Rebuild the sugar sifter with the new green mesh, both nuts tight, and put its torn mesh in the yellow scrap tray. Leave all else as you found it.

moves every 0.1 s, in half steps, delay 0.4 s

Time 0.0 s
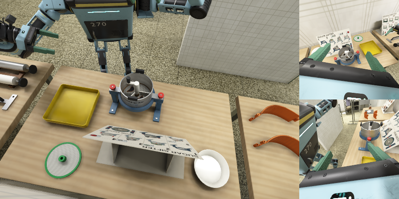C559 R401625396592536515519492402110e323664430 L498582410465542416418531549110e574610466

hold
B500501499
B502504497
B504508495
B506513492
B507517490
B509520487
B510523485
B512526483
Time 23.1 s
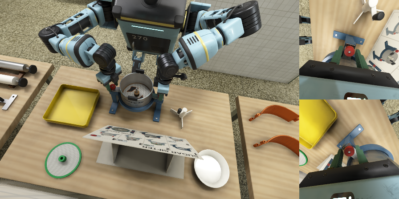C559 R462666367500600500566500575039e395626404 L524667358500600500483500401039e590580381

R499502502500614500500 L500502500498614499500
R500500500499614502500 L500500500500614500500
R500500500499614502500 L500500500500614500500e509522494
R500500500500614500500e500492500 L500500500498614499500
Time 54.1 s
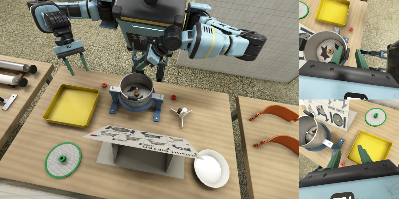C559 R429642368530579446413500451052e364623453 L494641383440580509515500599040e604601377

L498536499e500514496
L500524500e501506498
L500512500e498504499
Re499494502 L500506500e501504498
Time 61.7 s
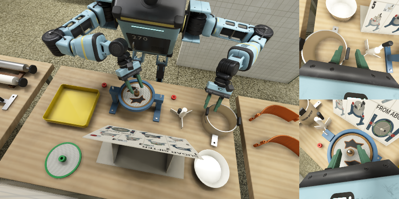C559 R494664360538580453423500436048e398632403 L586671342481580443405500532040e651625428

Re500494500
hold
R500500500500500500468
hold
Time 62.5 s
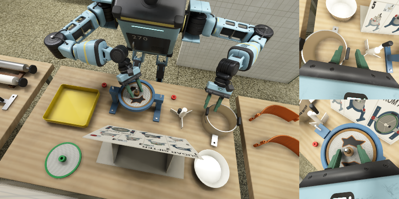C559 R494670360538579453423500436041e397634403 L586671342481580443405500532040e651625428

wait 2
R498476499
R498452499
R498436499
R498430499500502500500
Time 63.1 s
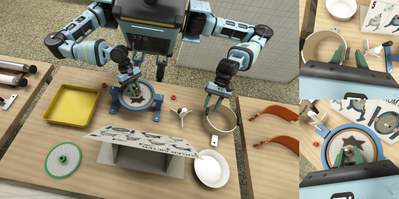C559 R494670360538579453423500436027e398634403 L586671342481580443405500532040e651625428

R491428499e498456499 L500500500
R478434498500504500500e488456509
R440454494500512500500
R408474492500518500500
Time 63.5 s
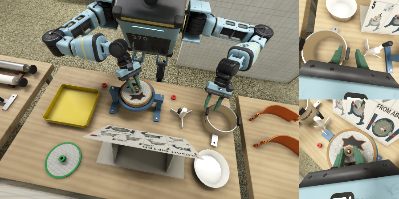C559 R494658360538579453423500437027e398628402 L586671342481580443405500532040e651625428

R388500491500522500500
R380514492500522500500
R379524491500522500500e434512579
R379526491500524500500e439510582
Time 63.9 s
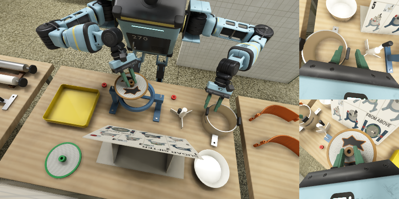C559 R482648359535579450418500443027e391622408 L586671342481580443405500532040e651624428

R379528493500524500500e449514582
R379528493500524500500e457512581
R380528492499524502500e464508577
R380532492502524501500e468508574
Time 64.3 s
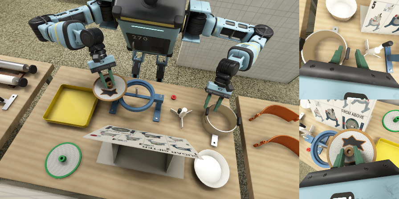C559 R456652357526579445409500458027e376625425 L586671342481580443405500532040e651625428

R384540494500522500500e475508571
R389550492500520500500
R403566494499518502500
R420576495499516502500
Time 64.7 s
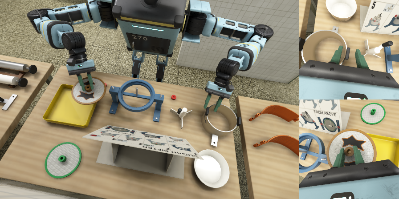C559 R430658355515580441403500475027e367627442 L586671342481580443405500532040e651625428

R449574499500512500500
R475560499
R493536500
R500516500
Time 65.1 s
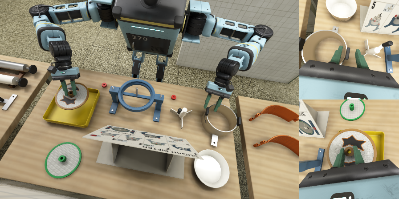C559 R408672354507579439401500488027e364630453 L586671342481580443405500532040e651625428

R500506500
hold
hold
hold
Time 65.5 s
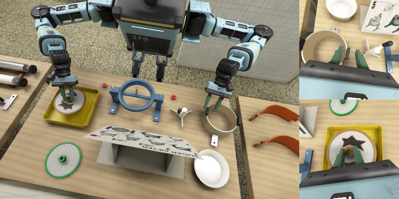C559 R405681354506579439400500491027e364632455 L586671342481580443405500532040e651625428

R502520501
R500540500
R500554500
R500554500
R499544502
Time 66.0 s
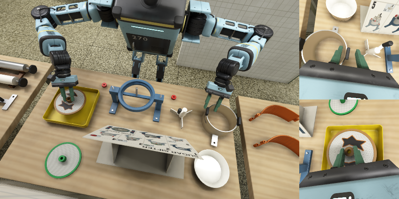C559 R405682353506579439400500491027e364633454 L586671342481580443405500532040e651625428

R499528502e502502497
R502516501
R500508500
R500506500
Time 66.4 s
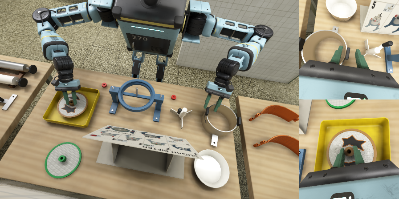C559 R405693353506579440400500490027e365637454 L586671342481580443405500532040e651625428

R500502500
hold
hold
R500502500500500500523
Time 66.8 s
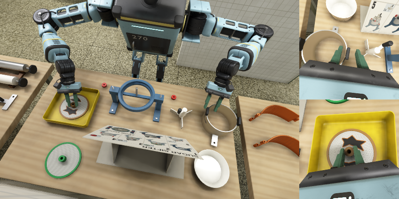C559 R405696354506579439400500490027e365636453 L586671342481580443405500532040e651624428

hold
R500500500
hold
R500488500
R500466500
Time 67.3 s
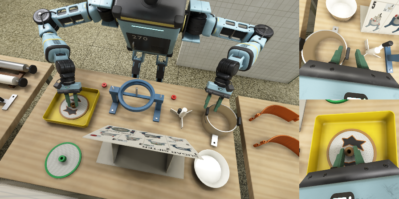C559 R405697354506579439400500491041e365637453 L586671342481580443405500532040e651624428

R501450491
R502442473500502500500
R504448444498504499503
R507462413496506500500
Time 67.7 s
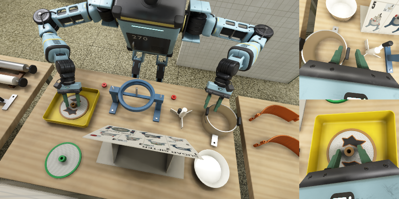C559 R405695354506579439400500491050e365636454 L586671342481580443405500532040e651624428

R508480392494506501500e531508413
R510492386494506501500e539506407
R508498385494506501500e547512409
R508502385493508500500e553512411
